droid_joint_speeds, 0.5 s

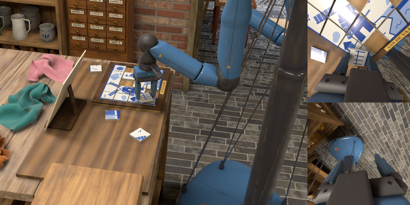R joints 6 -35 140 0 -106 -6, 220 -231 61, 0 0 -100, 0 -100 0, 94. L joints 23 -10 124 0 -115 -59, 337 328 68, 0 1 -100, -58 -82 -1, 54. Torso joints 741. Base. Camera -465 1496 983, 45 -70 -56, -82 -57 5

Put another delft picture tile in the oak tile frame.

[0.00, 0.00, 0.00, 0.00, 0.00, 0.00, 0.00, -0.43, -0.03, 0.00, -0.01, 0.02, -0.42, 0.53, 0.000, 0.000, 0.000, 0.000]
